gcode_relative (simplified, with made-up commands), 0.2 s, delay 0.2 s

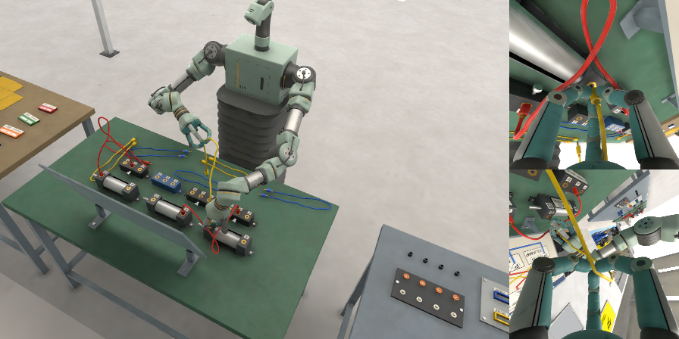R 450 -30 280, 35 87 -34, -36 46 81, 7, tips 0 -12 132, 10 4 132, -11 6 133. L 654 119 93, 3 -32 -95, 97 -23 11, 9, tips 0 12 145, 10 -6 145, -12 -9 146. Base. Camera 1334 586 1234, -64 -28 -71, -45 89 6

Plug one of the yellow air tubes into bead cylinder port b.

T1 G91 G1 X0.0 Y0.0 Z0.0 A0.0 B0.0 C0.0 S0.0
T2 G91 G1 X-0.3 Y-0.4 Z-0.6 A0.0 B0.0 C0.0 S23.8
